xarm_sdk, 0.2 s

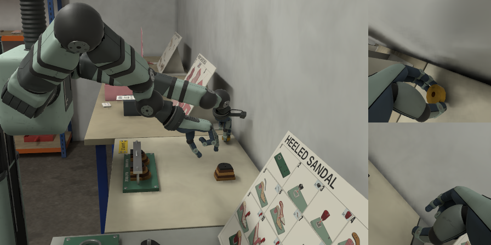R 510 -233 161, 33 -1 -95, 95 0 33, 20, tips 12 17 104, 13 62 105, 5 36 62, -9 34 56. L 672 237 22, 1 0 -100, -35 -94 0, 26, tips 13 -19 104, 20 -58 105, 5 -58 106, -9 -35 48. Base. Camera 324 -1195 553, 12 94 -31, 99 -13 1
right.set_servo_cartesian([509.7, -232.5, 160.7, 161.0, 0.8, 90.0])
right.set_gripper_position(212)
right.move_thumb(12.5, 16.6, 104.4)
right.move_index(12.7, 62.1, 105.2)
right.move_middle(5.4, 36.4, 62.2)
right.move_ring(-8.6, 34.1, 55.6)
left.set_servo_cartesian([672.1, 236.7, 21.7, 179.9, -0.5, -20.6])
left.set_gripper_position(276)
left.move_thumb(12.9, -19.3, 104.3)
left.move_index(20.2, -58.4, 105.3)
left.move_middle(5.5, -57.7, 105.5)
left.move_ring(-8.5, -34.6, 48.3)
base.move(0.0, 0.0, 0.0)

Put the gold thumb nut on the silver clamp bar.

right.set_servo_cartesian([509.6, -232.9, 160.7, 160.9, 0.8, 90.0])
right.set_gripper_position(209)
right.move_thumb(11.9, 16.6, 104.5)
right.move_index(12.5, 61.6, 104.8)
right.move_middle(5.4, 36.5, 62.3)
right.move_ring(-8.6, 34.1, 55.7)
left.set_servo_cartesian([672.0, 236.5, 52.6, 179.9, -0.5, -20.6])
left.set_gripper_position(114)
left.move_thumb(13.8, -31.9, 101.5)
left.move_index(19.2, -51.5, 103.8)
left.move_middle(5.3, -50.9, 103.5)
left.move_ring(-8.5, -35.1, 47.6)
base.move(0.1, 0.0, 0.0)
